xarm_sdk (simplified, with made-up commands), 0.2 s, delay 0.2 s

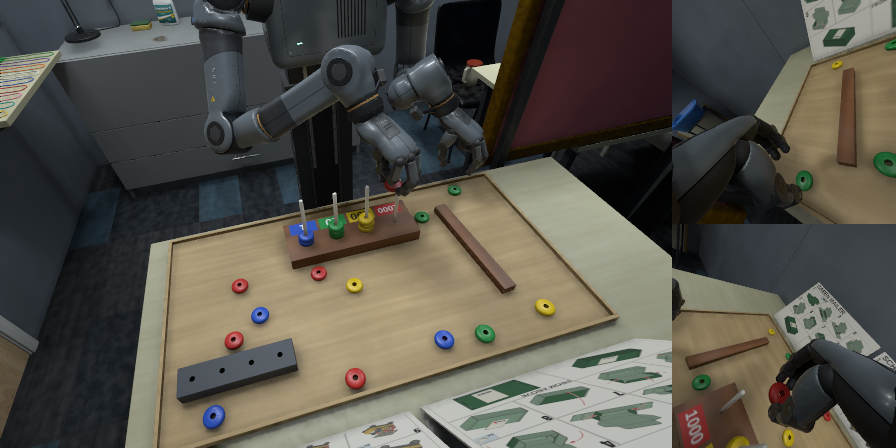R 494 22 193, 1 0 -100, 85 52 1, 29, tips 17 22 124, 25 67 125, 6 67 124, -14 43 56. L 380 238 101, -1 0 -100, -66 -75 1, 47, tips 17 -15 124, 26 -78 125, 6 -78 125, -13 -40 66. Base. Camera 979 -208 631, -68 15 -72, 26 96 -4
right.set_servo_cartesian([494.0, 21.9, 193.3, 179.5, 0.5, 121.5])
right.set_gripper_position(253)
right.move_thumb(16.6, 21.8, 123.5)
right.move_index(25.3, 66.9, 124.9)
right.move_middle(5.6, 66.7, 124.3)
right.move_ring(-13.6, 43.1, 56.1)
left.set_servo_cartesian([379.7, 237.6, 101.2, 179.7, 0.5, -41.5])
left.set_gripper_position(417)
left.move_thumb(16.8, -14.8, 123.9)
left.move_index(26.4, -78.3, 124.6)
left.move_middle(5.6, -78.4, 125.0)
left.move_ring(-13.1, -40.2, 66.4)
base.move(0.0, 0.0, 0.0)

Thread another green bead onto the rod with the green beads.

right.set_servo_cartesian([455.7, 48.5, 194.1, 179.9, 0.2, 121.1])
right.set_gripper_position(125)
right.move_thumb(17.8, 35.7, 120.8)
right.move_index(24.3, 59.0, 123.0)
right.move_middle(5.6, 61.4, 122.5)
right.move_ring(-13.4, 43.2, 56.2)
left.set_servo_cartesian([376.1, 250.5, 39.1, 179.7, 0.4, -38.7])
left.set_gripper_position(420)
left.move_thumb(16.9, -14.8, 123.9)
left.move_index(26.7, -78.4, 124.5)
left.move_middle(5.6, -77.6, 125.0)
left.move_ring(-13.2, -40.3, 66.3)
base.move(-0.1, 0.0, 0.0)
